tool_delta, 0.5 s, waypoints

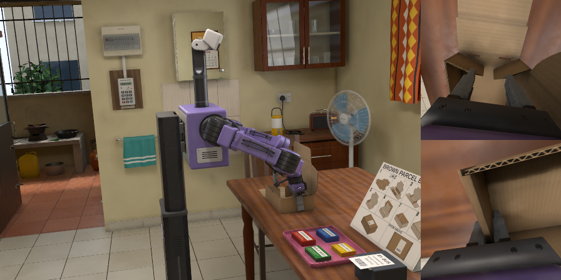R 378 696 1926, 14 99 0, -14 2 99, 15. L 335 641 2135, 1 100 0, 99 -1 10, 61. Base. Camera 1476, -1 18 98, 100 6 0

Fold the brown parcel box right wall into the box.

R500500500500500500515 L501499509502500501501 B500500500
